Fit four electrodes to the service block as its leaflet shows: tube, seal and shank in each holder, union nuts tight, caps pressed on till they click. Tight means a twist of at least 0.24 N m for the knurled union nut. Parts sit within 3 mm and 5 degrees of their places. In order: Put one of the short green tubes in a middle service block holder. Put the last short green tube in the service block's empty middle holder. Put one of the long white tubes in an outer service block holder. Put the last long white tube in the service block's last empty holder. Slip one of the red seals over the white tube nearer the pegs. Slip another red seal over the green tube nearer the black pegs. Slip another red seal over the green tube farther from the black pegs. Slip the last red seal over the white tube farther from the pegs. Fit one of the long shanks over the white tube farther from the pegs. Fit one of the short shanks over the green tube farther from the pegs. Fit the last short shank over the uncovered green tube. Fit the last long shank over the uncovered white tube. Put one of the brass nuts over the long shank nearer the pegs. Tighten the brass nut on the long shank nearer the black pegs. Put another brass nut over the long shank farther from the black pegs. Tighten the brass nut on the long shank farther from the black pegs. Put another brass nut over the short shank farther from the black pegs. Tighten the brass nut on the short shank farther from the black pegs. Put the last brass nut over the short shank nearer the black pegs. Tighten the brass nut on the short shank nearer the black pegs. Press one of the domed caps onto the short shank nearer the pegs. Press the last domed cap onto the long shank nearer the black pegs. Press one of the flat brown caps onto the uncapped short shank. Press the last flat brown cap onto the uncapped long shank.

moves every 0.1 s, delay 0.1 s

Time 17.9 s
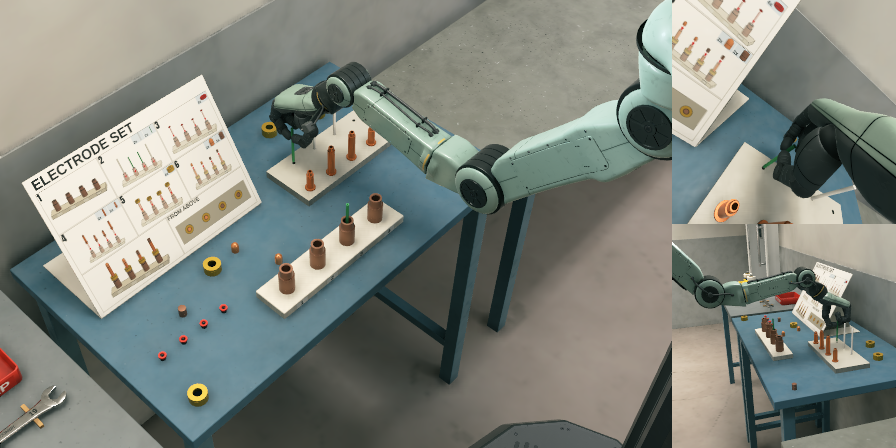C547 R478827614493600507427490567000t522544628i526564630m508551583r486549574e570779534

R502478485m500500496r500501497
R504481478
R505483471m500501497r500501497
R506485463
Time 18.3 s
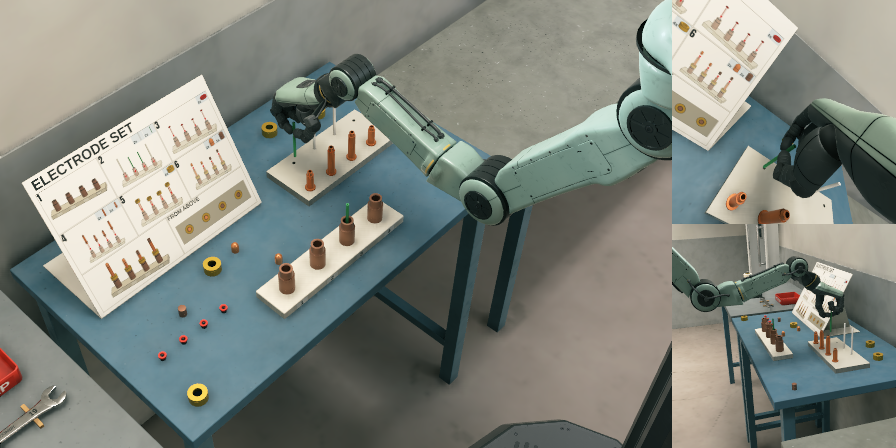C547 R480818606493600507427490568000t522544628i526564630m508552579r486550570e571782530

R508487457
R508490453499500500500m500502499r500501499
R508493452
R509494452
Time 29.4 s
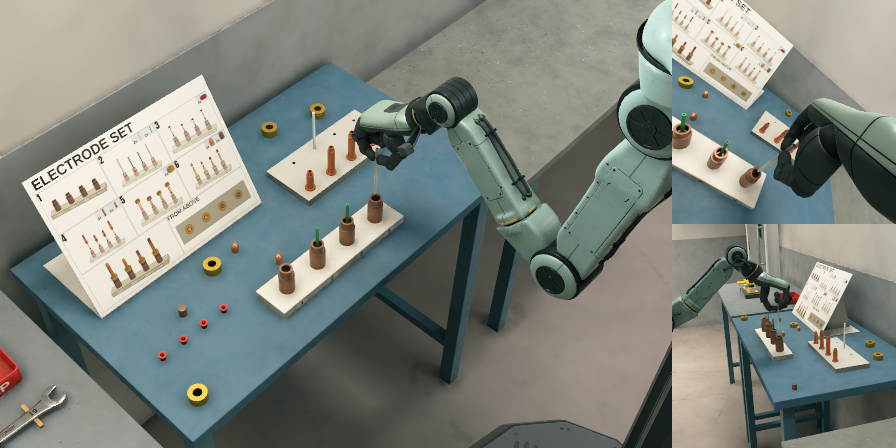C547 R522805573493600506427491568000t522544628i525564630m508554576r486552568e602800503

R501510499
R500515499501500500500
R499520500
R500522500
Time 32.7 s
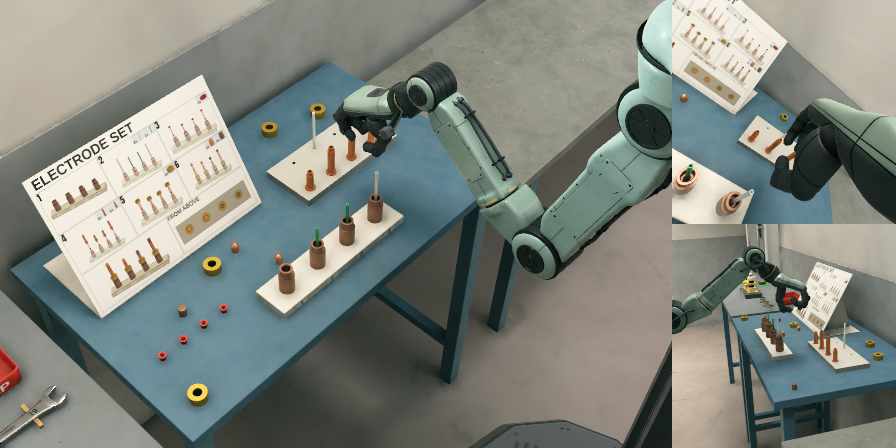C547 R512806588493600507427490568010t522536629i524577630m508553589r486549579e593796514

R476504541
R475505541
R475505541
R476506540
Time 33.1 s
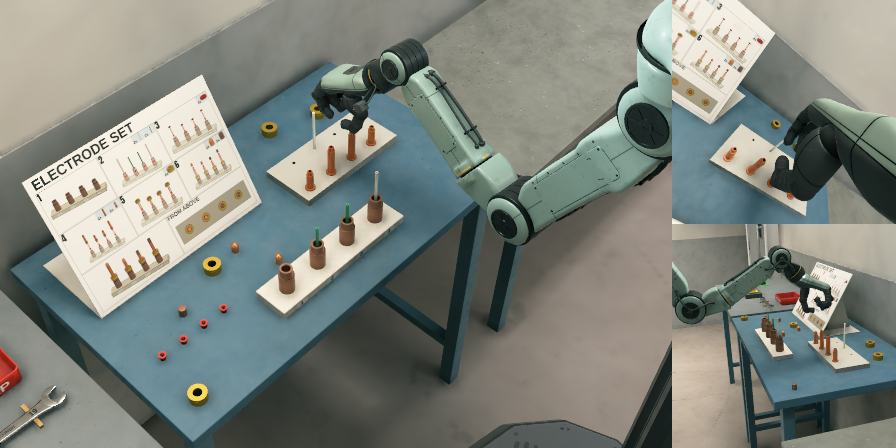C547 R501808606493600506427491568010t522536629i524577630m508553589r486549579e583788527

R479508536
R483508530501501500500
R487508522
R492508513501500501500
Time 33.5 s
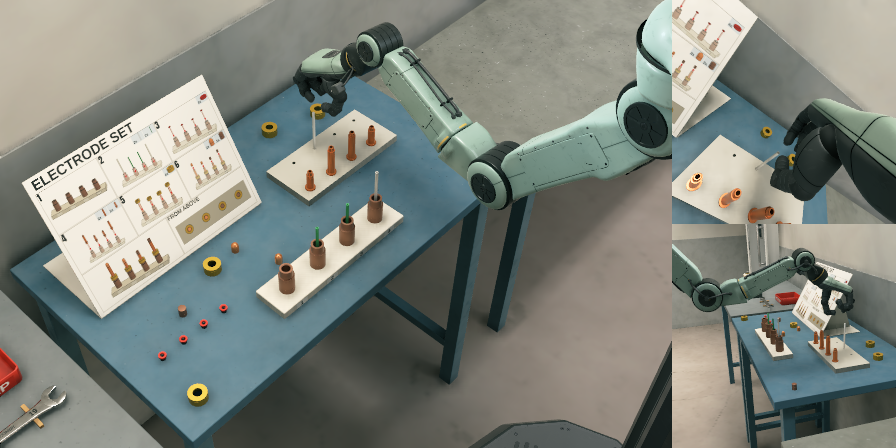C547 R492811622494600506427491568010t522536629i524577630m508553589r486549579e575779539

R496506506
R499503502
hold
hold
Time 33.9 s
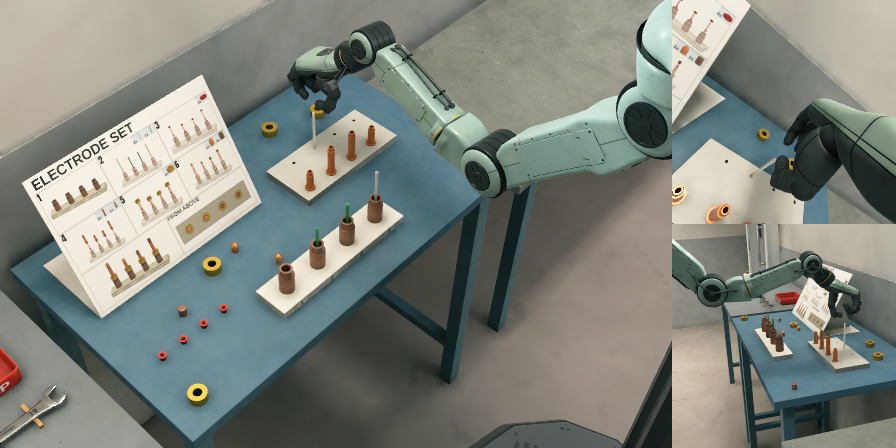C547 R489813626493600506427491568010t522536629i524577630m508553589r486549579e573776541

hold
R500506500
R499512501
R499519501
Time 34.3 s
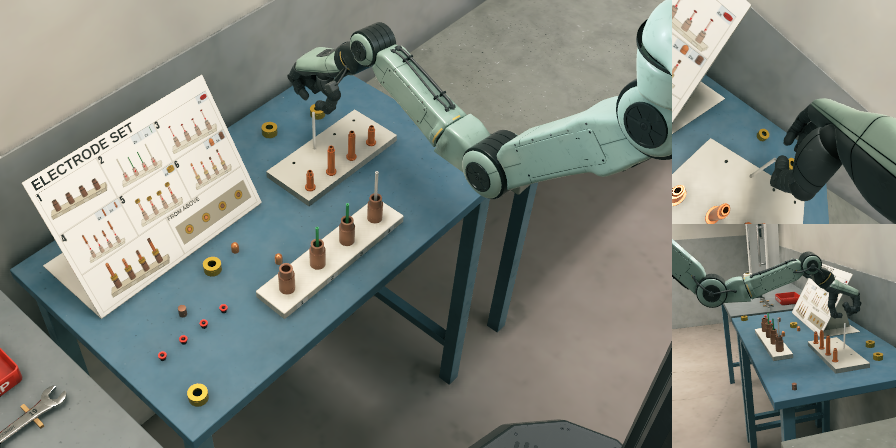C547 R489814626493600507427490568010t522536629i524577630m508553589r486549579e573776541

R500523501t500502500i500498500
R500523500t500505500i500495500
R500518500
R500512500i501495500
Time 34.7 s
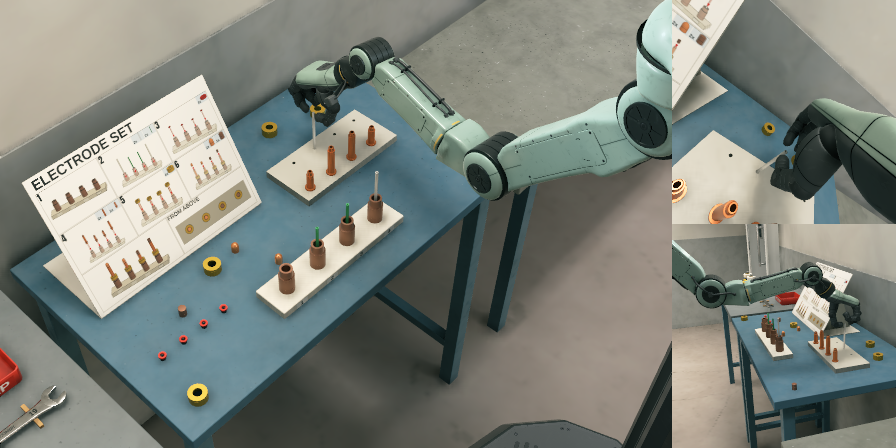C547 R489824627493600506427491568007t522538629i524575630m508553589r486549579e574777540

R500508500i501495500
Ri501495500
Rt500503500i500495500
Rt500504500i500495500
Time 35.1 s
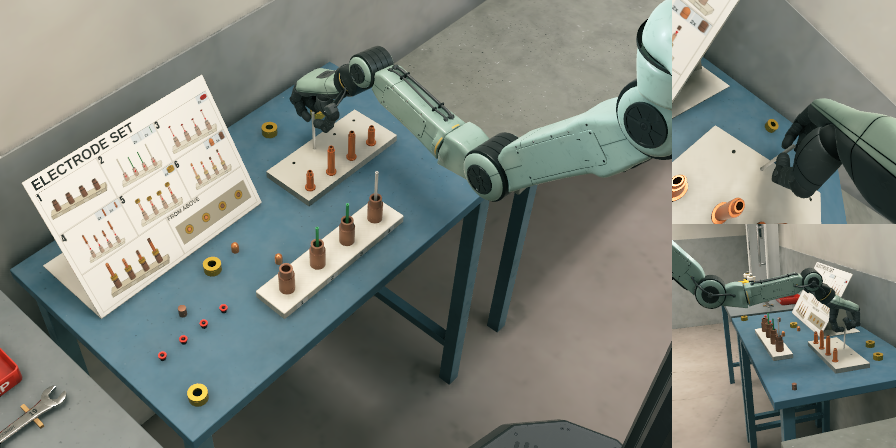C547 R489828627493600506427490568001t522541629i525569631m508553589r486549579e574777540

Rt500505500i500495500
Rt500501500i500499500
Rt500501498i500498498
R500499499t501503497i501496497m500500496r500500497
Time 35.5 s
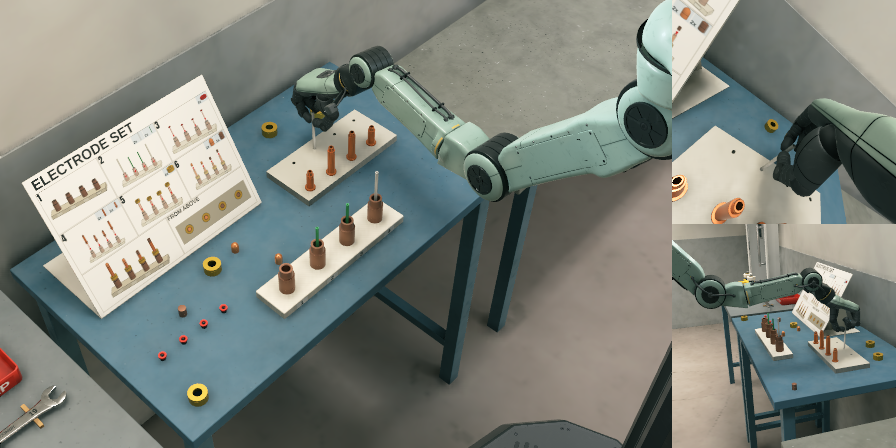C547 R489827627493600507427490568000t522544630i525565631m508553589r486549579e574777540

R500493499t501505497i501495497
R500485500m500500496r500500496
R500477499m500500496r500500497
R500473495m500500496r500500497
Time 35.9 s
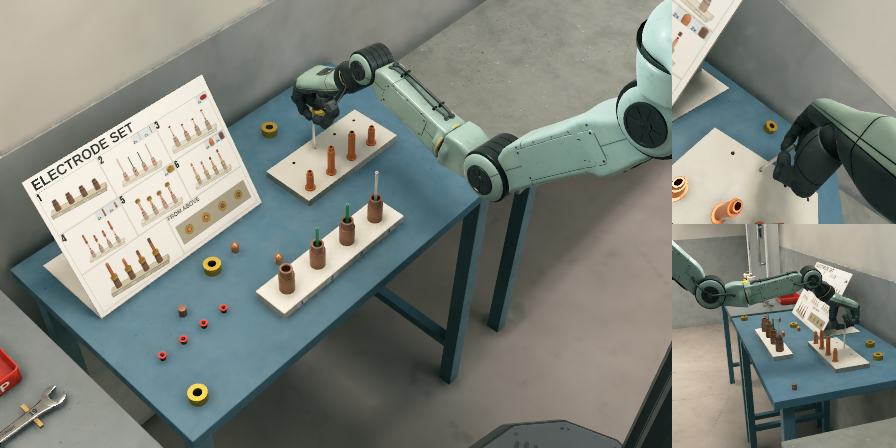C547 R489824627493600507427490568000t522544628i525564630m508553585r486549576e574777540

R498473486m500500496r500501497
R497476478m500500496r500501497
R496480469
R495483461m500500497r500501497
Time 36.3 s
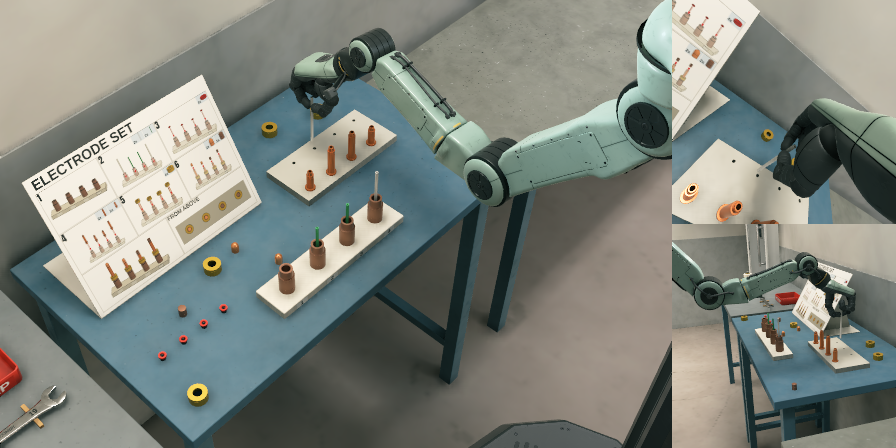C547 R488813621492599507427490568000t522544628i525564630m508553580r486550572e574779537

R494486455
R494489452m500501498r500501497
R494492451
R494494450
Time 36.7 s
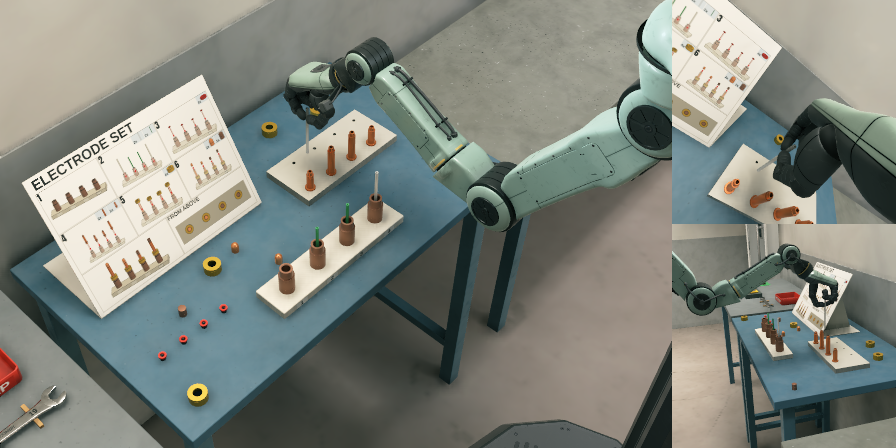C547 R486806602492599507427489568000t522544628i525564630m508553577r486551569e575785527

R494495450
R494495451
R494495450
R494495450
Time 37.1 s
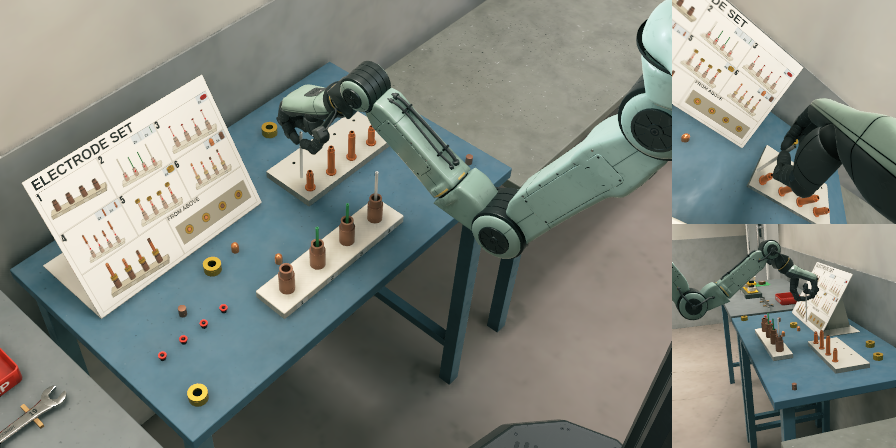C547 R484803580492599507427489568000t522544628i525564630m508554576r486551568e577790516

R493495450
R493495450
R494496450
R494497450
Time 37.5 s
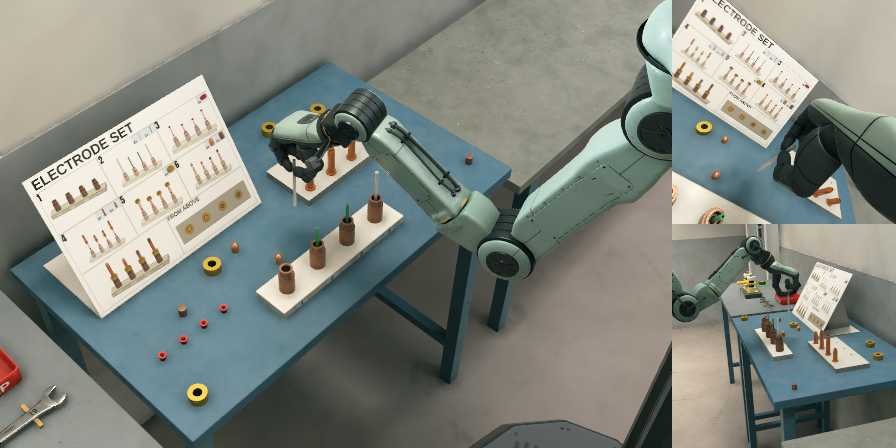C547 R482800558492599507427489568000t522544628i525564630m508554576r486551568e578792507

R493498451
R494501453
R495505459
R496508468
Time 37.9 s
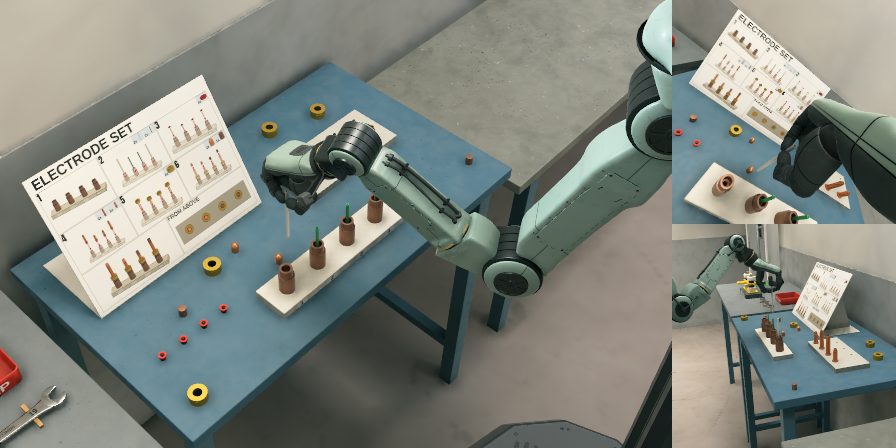C547 R479800536493599507427490568000t522544628i525564630m508554576r486551568e578794498

R497510480
R499511490
R500507497
R500502499
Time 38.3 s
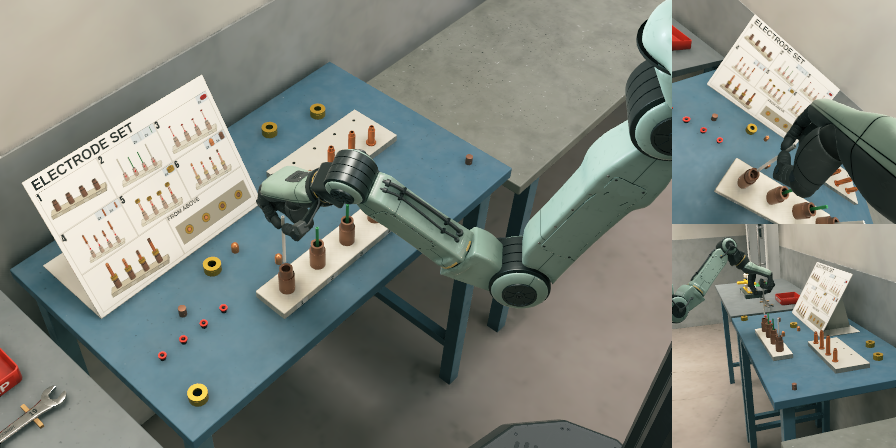C547 R478804526493599507427490568000t522544628i525564630m508554576r486551568e580795495

hold
hold
R500504500501500500500
R500509500501500499500
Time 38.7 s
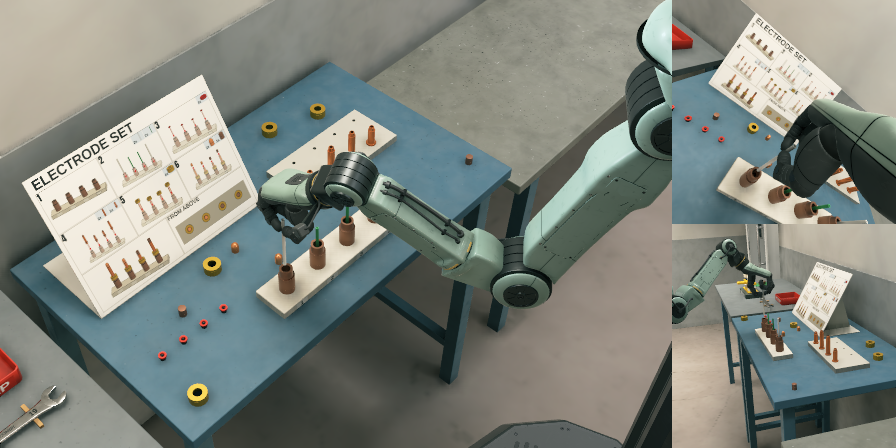C547 R478804526493600507427490568000t522544628i525564630m508554576r486551568e580795494

R500510500501500499500
R500510500502500500500
R500515500501500500500
R500520500
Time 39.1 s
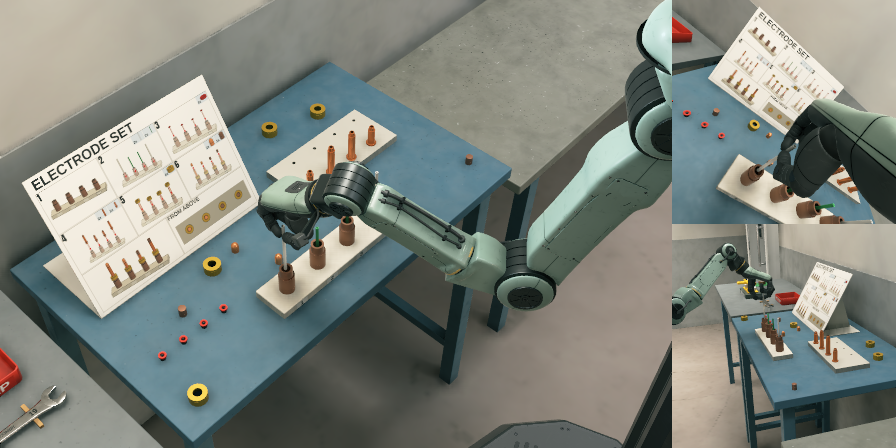C547 R478809526494599509427489568000t522544628i525564630m508554576r486551568e582795494

R500522500
R500520500
R500515500
R501510500
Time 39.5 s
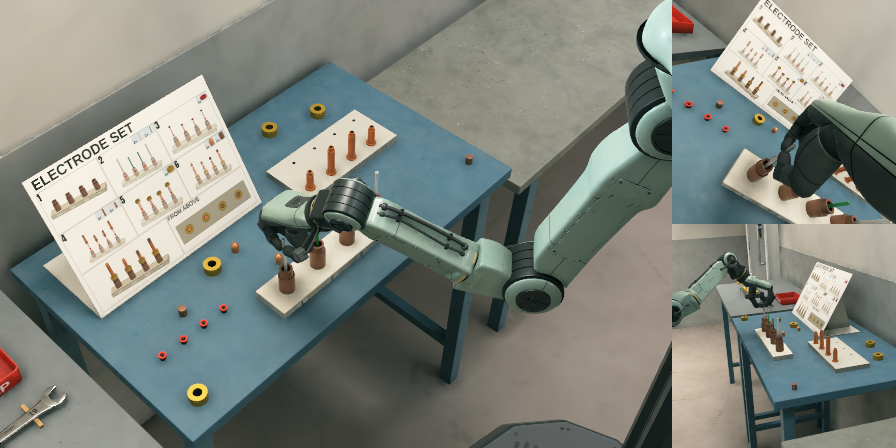C547 R478818526494599509427490568000t522544628i525564630m508554576r486551568e585797493

hold
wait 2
Rt501504499i501497499r500501500
Rt500501500i500499500r500501500
Rt500499500i500501500r500499500
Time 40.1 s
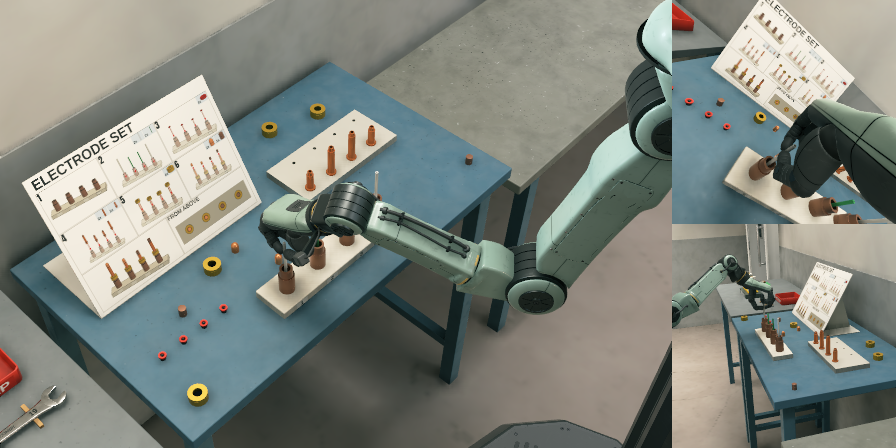C547 R478820526494599509427489568000t522544628i525564630m508554576r486551568e586797493

Rr500499500
Rt500499500i500501500
Rt500499500
Rt500496500i499503500
Rt500493500i498509500m500499504r500499503
Ri499509500m500499508r500499506
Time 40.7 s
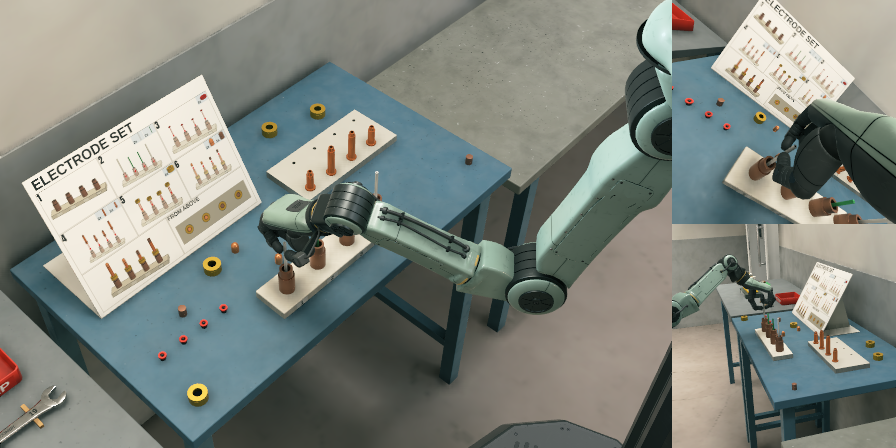C547 R478820526494599509427489568001t522540628i525568630m508554576r486551568e586797493

Rt500497500m500498509r500497508
R500499500t500500501m500500507r500499507
R500492500t500501500m500500505r500500505
R499483500t500498500i499503500r500500503
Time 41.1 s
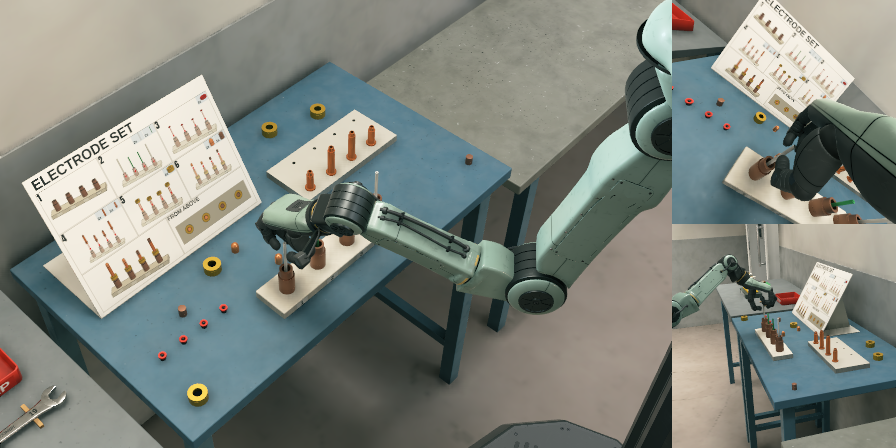C547 R478820526494599509427490568008t522536629i524575630m508552587r486548577e586797493

R499477499t500497500i499504500
R498476498t500497500r500500501
R491481494500499500500m500500501
R483491489500498499500
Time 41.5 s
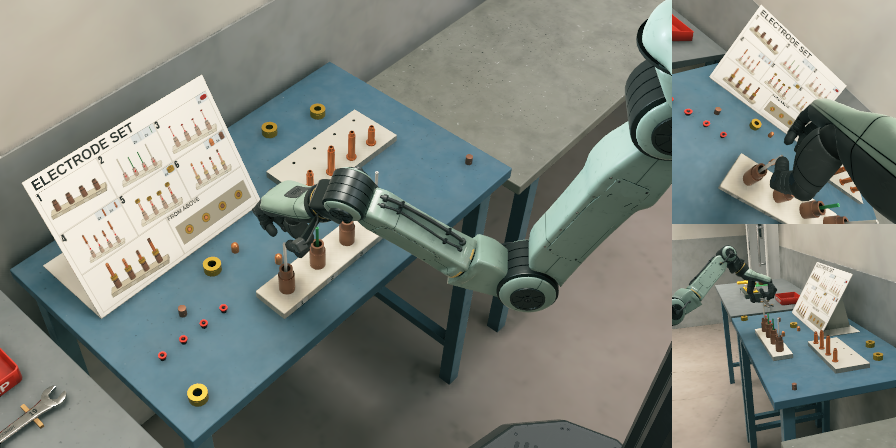C547 R477810525493599509427489568013t522534629i523579630m508552589r486548579e583796494

R474501483500496499500
R466507478499495500500
R461512475499494500500
R459516473499492500500
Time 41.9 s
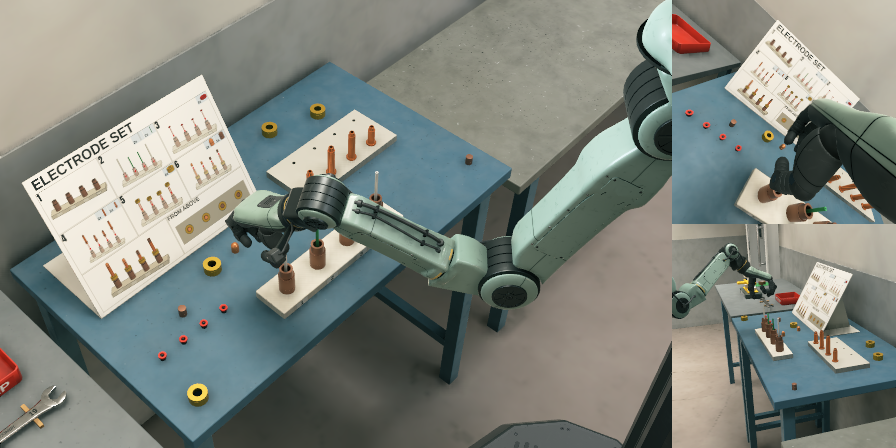C547 R465811517494600508423491563013t522533628i523580630m508552590r486548579e574792492

R459518472499492501500
R460519472499492501500
R460520473499491501500
R460520474499491501500
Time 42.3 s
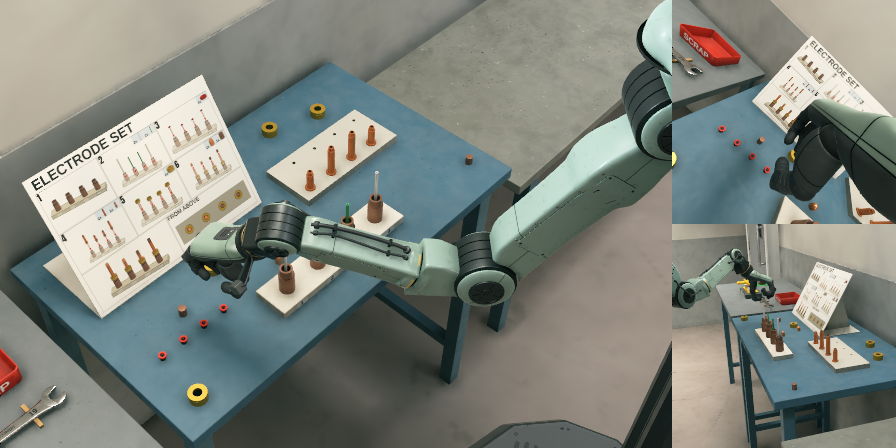C547 R447819505494600506416492553013t522533628i523580630m508552590r486548579e563786489

R462520475499492501500
R464520475499493502500
R468519478499494502500
R473518482499495501500
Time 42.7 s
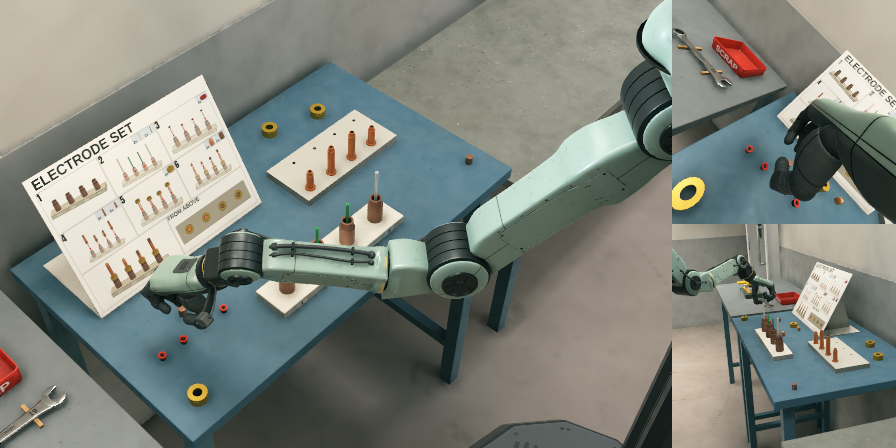C547 R430828493494600505410493543013t522533628i523580630m508552590r486548579e550777486

R481515487499496501500
R489512492
R495507497499499502500
hold
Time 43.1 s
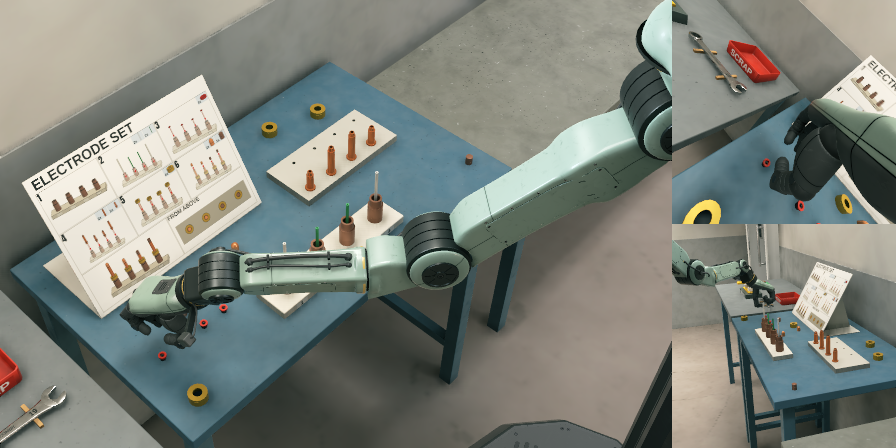C547 R423834488494600504408493539013t522533628i523580630m508552590r486548579e542769484

hold
R500501500
R500501500
hold
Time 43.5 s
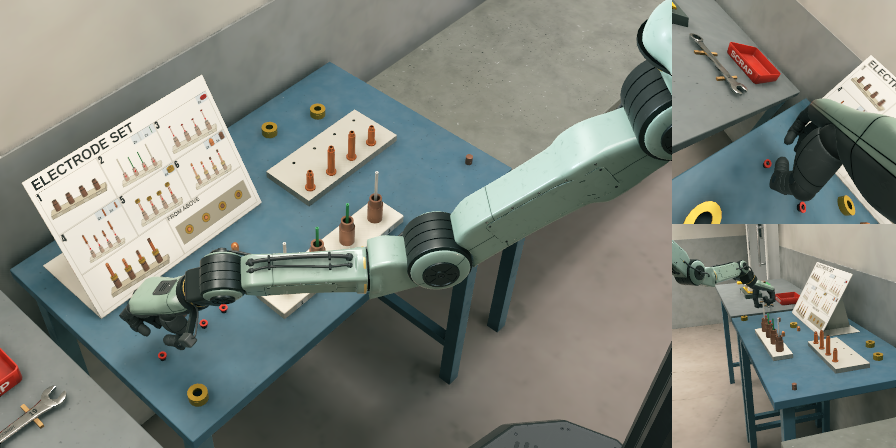C547 R423834488493600503408492539013t522533628i523580630m508552590r486548579e542769484

R500504500
R500510500
R500516501
R500522501
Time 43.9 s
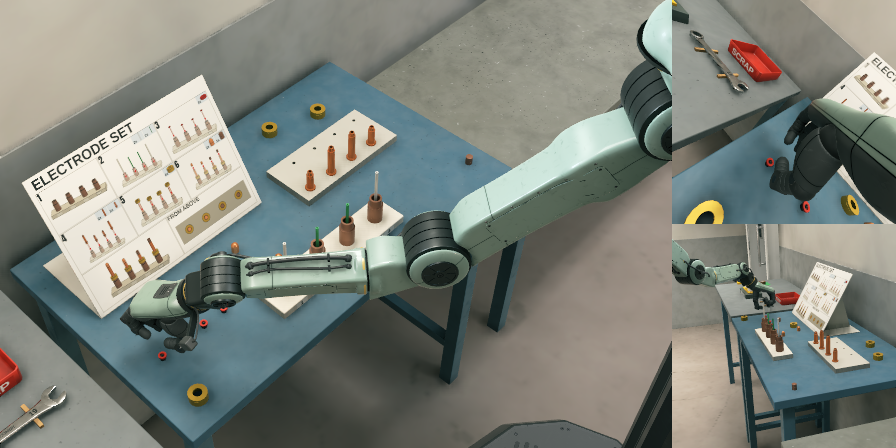C547 R423837488493600503408492539013t522533628i523580630m508552590r486548579e541769484

R500522500
R500518500t500501500i500499500
R500513500t500504500i500496500
R500508500t500505500i500495500
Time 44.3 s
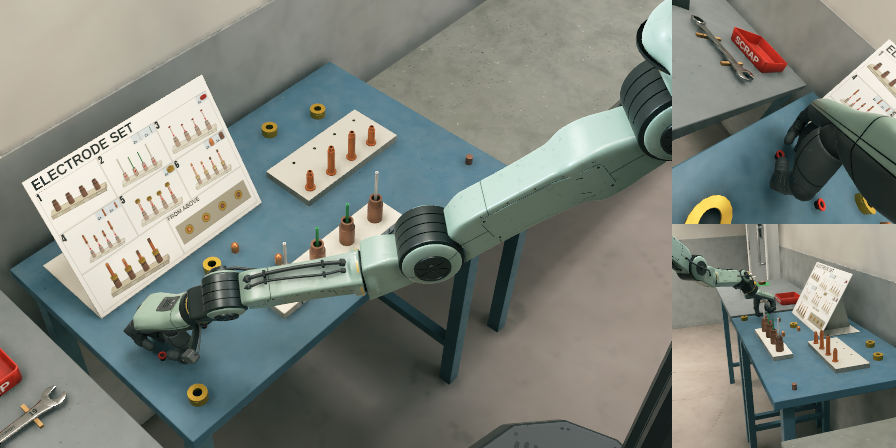C547 R423846488493600503408492539012t522534628i523579630m508552590r486548579e538765484

Ri500495500
R500501500i500495500
Rt500501500i500495500
Rt500501500i501495500
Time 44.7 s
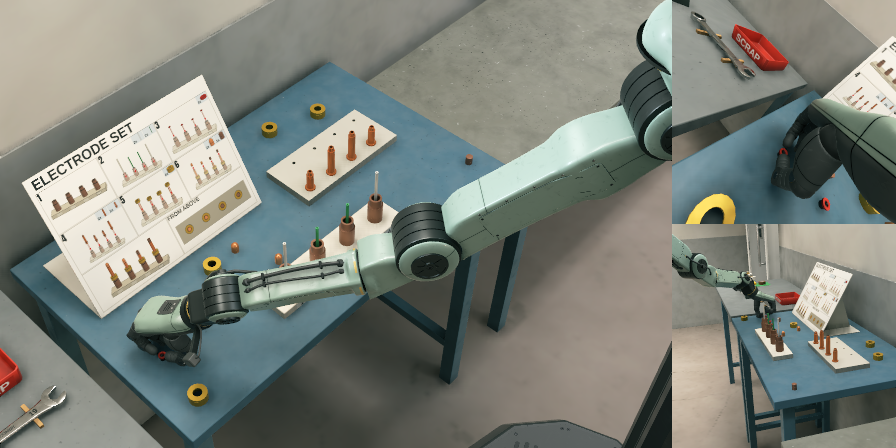C547 R423848488492600503408492539004t522539628i524572631m508552590r486548579e537764484

Rt500502500i501495500
Rt500503500i500495500
Rt500500499i500499500
R501494501t501502498i501498498m500500498r500500499
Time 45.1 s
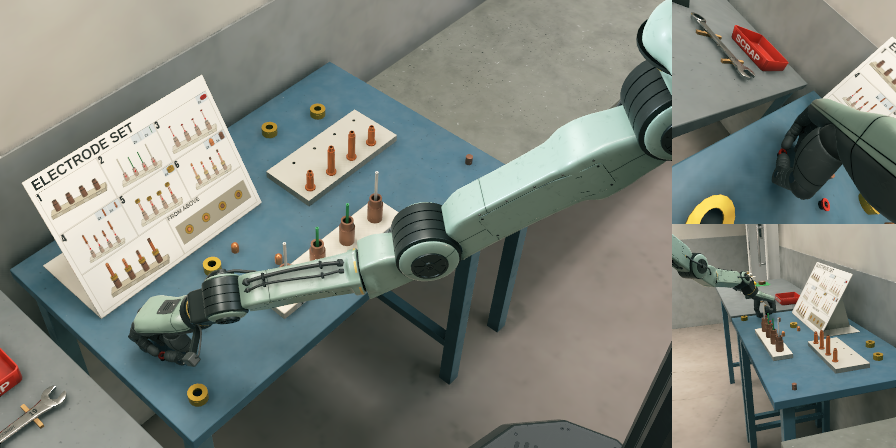C547 R422848488492600503408492539001t522540629i524568631m508552590r486548579e537764484

R502487502t501503498i501497497m500500496r500500497
R506482504t501505499i501495498r500500496
R511480507500501500500m500500496
R515480510t500506498m500500496r500500497
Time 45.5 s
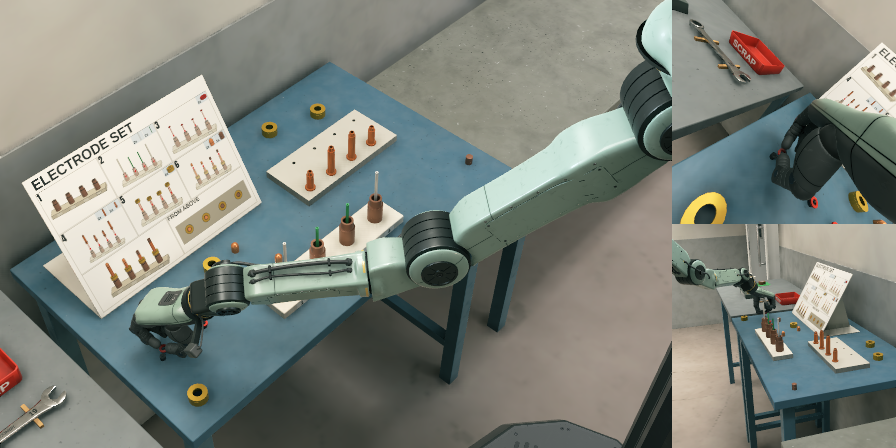C547 R424842490492600503408492539001t523540629i525568631m508552586r486548576e541769485

R519480513500502499500t500507497i501493497m500500496r500500497
R523481515m500500496r500501497
R526480517500502500500m500500496r500501497
R530478520500503500500
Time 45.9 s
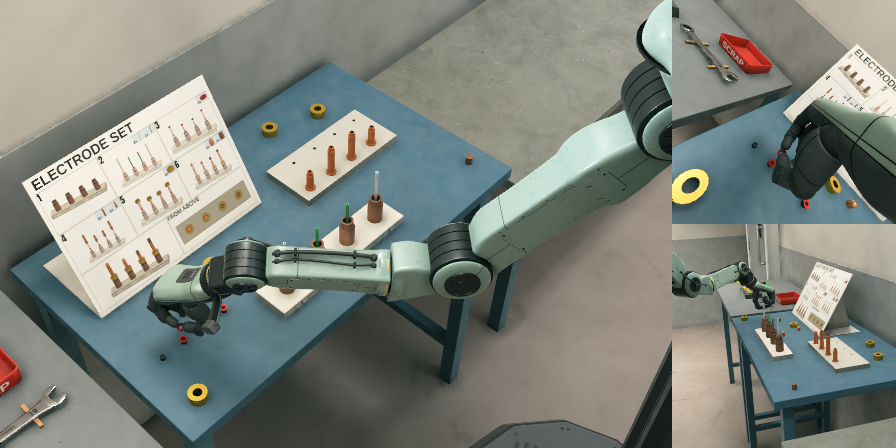C547 R433833496492600503409492541001t522540629i525568632m508552580r486549572e552779487

R534477523500503499500m500501497r500501497
R536476525500504499500
R538476526500504499500
R539477526500504499500m500501499r500501498
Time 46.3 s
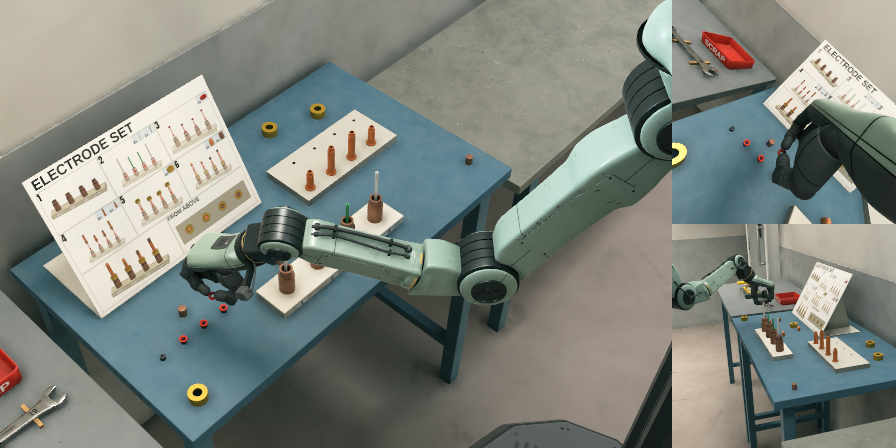C547 R448822506492600503412491546001t522540629i525568632m508553577r486550569e564787491

R539477527500505499500
R539477527500504498500
R538479526500504498500
R534483524
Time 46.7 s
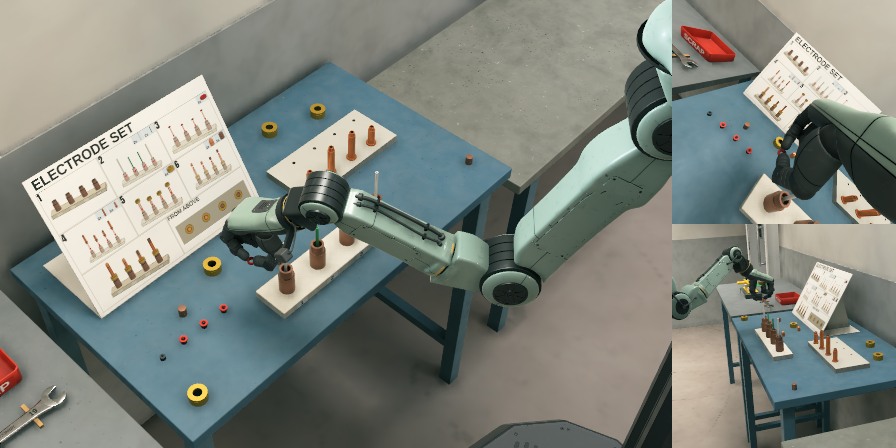C547 R466812518492600503415492551002t522540629i525568632m508554576r486551567e575793494

R529488520501502499500
R521494514501502499500
R513500509
R505502505500501499500
